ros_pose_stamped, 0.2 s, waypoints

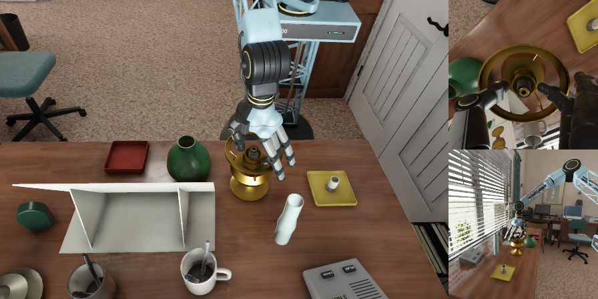R 723 -178 168, 1 0 -100, 56 83 0, 56, tips 0 -40 176, 30 105 171, 0 39 178, -30 106 171. Camera 1240 -246 754, -66 -2 -75, -4 100 1
pose: {position: {x: 0.7233, y: -0.1783, z: 0.1684}, orientation: {x: 0.294, y: 0.956, z: 0.001, w: 0.005}}
gripper: {position: 0.0557}
thumb: {thumb_x: 0.0000, thumb_y: -0.0400, thumb_z: 0.1756}
index: {index_x: 0.0303, index_y: 0.1054, index_z: 0.1715}
middle: {middle_x: 0.0000, middle_y: 0.0390, middle_z: 0.1776}
ring: {ring_x: -0.0303, ring_y: 0.1057, ring_z: 0.1712}

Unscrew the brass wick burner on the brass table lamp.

pose: {position: {x: 0.7233, y: -0.1784, z: 0.1712}, orientation: {x: 0.498, y: 0.867, z: 0.000, w: 0.005}}
gripper: {position: 0.0590}
thumb: {thumb_x: 0.0000, thumb_y: -0.0414, thumb_z: 0.1756}
index: {index_x: 0.0303, index_y: 0.1184, index_z: 0.1615}
middle: {middle_x: 0.0000, middle_y: 0.0400, middle_z: 0.1776}
ring: {ring_x: -0.0303, ring_y: 0.1197, ring_z: 0.1612}
